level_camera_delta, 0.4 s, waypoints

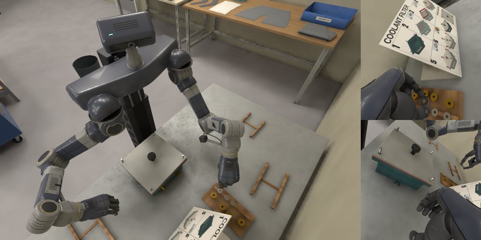R -335 775 208, 0 100 0, 85 1 53, 40, tips 15 19 124, 21 74 126, 4 74 125, -13 75 122, -28 76 109. L 127 752 301, 0 100 -1, 15 1 99, 9, tips 15 -30 124, 15 -63 125, 7 -45 64, -10 -42 57, -22 -41 52. Base. Camera 916, -4 76 65, 100 5 0

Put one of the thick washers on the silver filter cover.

R500500500500500500501t500500500i500499500m500500500r500500500l500500500 L361488532500520500491t500494499i501505499m500500500r500500500l500500500 B500500500
